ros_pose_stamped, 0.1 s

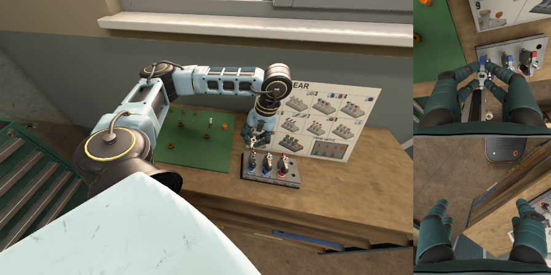R 376 -263 305, 0 0 -100, 0 100 0, 112, tips 19 -66 131, 19 66 131, -19 66 131, -19 -66 131. L 443 216 151, 0 1 -100, 48 -87 0, 6, tips 19 11 131, 19 -11 131, -19 -13 131, -19 11 131. Base. Head 51 50. Camera 101 60 565, 40 50 -77, 78 -63 0
right_pose: {position: {x: 0.3758, y: -0.2628, z: 0.3046}, orientation: {x: 0.000, y: -1.000, z: 0.000, w: 0.001}}
right_gripper: {position: 0.1117}
right_thumb: {thumb_x: 0.0186, thumb_y: -0.0658, thumb_z: 0.1312}
right_index: {index_x: 0.0186, index_y: 0.0657, index_z: 0.1312}
right_middle: {middle_x: -0.0186, middle_y: 0.0657, middle_z: 0.1312}
right_ring: {ring_x: -0.0186, ring_y: -0.0657, ring_z: 0.1312}
left_pose: {position: {x: 0.4433, y: 0.2159, z: 0.1506}, orientation: {x: -0.968, y: -0.250, z: -0.003, w: 0.003}}
left_gripper: {position: 0.0059}
left_thumb: {thumb_x: 0.0186, thumb_y: 0.0114, thumb_z: 0.1306}
left_index: {index_x: 0.0186, index_y: -0.0107, index_z: 0.1307}
left_middle: {middle_x: -0.0186, middle_y: -0.0126, middle_z: 0.1307}
left_ring: {ring_x: -0.0186, ring_y: 0.0109, ring_z: 0.1309}
base: {forward: 0.0000, left: 0.0000, turn_left: 0.000}
head: {pan: 0.889, tilt: 0.875}

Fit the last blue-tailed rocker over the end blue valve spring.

right_pose: {position: {x: 0.3759, y: -0.2631, z: 0.3044}, orientation: {x: 0.000, y: -1.000, z: -0.001, w: 0.001}}
left_pose: {position: {x: 0.4308, y: 0.1877, z: 0.1331}, orientation: {x: -0.940, y: -0.342, z: 0.001, w: 0.001}}
left_gripper: {position: 0.0000}
left_thumb: {thumb_x: 0.0186, thumb_y: 0.0076, thumb_z: 0.1293}
left_index: {index_x: 0.0186, index_y: -0.0037, index_z: 0.1277}
left_middle: {middle_x: -0.0186, middle_y: -0.0054, middle_z: 0.1284}
left_ring: {ring_x: -0.0186, ring_y: 0.0035, ring_z: 0.1278}
base: {forward: 0.0000, left: -0.0001, turn_left: 0.000}
